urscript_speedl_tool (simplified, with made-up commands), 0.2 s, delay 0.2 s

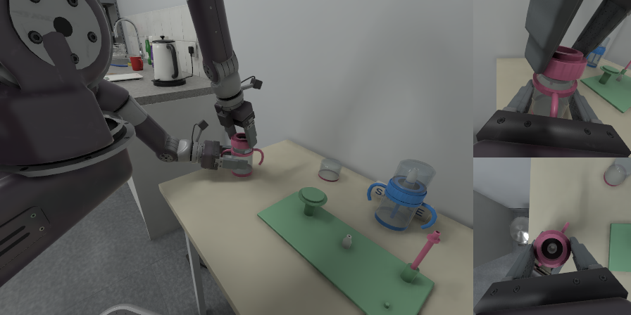R 18 275 582, 24 93 27, 74 1 -68, 68. L 18 345 583, 98 18 7, 7 0 -100, 66. Base. Camera 399, 0 51 86, 100 0 0

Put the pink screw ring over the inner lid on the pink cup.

right: speedl(in_tool([-0.006, -0.001, 0.020, 0.00, 0.00, 0.00]), a=5)
right: rq_move(86)
left: speedl(in_tool([0.000, 0.000, 0.000, 0.00, 0.00, 0.00]), a=5)
left: rq_move(92)
set_base([0.000, 0.000, 0.00])
